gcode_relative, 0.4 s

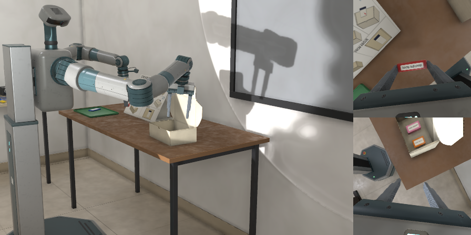R 542 -423 197, 0 21 -98, 86 -49 -10, 80. L 572 277 143, 9 -4 -99, -49 -87 -1, 99. Base. Camera -518 -2315 652, 48 85 -21, 87 -49 0

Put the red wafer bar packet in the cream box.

T1 G91 G1 X0.0 Y-0.3 Z-0.1
T2 G91 G1 X18.1 Y-96.4 Z3.0 A0.2 B-0.2 C14.0 S85.0
